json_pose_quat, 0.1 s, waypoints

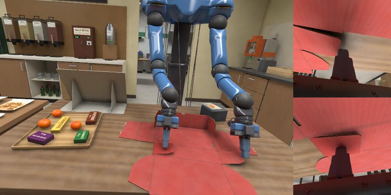R 700 -99 27, 54 -3 -84, 5 100 0, 0. L 713 225 30, 53 -1 -85, 4 100 1, 0. Base. Camera 1261 -149 424, -95 -7 -32, -10 99 6
{"right": {"position": [0.700, -0.099, 0.027], "rotation": [0.281, 0.022, 0.959, -0.008], "gripper": 0.000}, "left": {"position": [0.713, 0.225, 0.030], "rotation": [0.278, 0.021, 0.960, 0.000], "gripper": 0.000}, "base": [0.000, 0.000, 0.000]}

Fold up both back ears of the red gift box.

{"right": {"position": [0.700, -0.099, 0.020], "rotation": [0.274, 0.021, 0.961, -0.008]}, "left": {"position": [0.714, 0.212, 0.054], "rotation": [0.274, 0.019, 0.961, -0.006]}, "base": [0.000, 0.000, -0.001]}
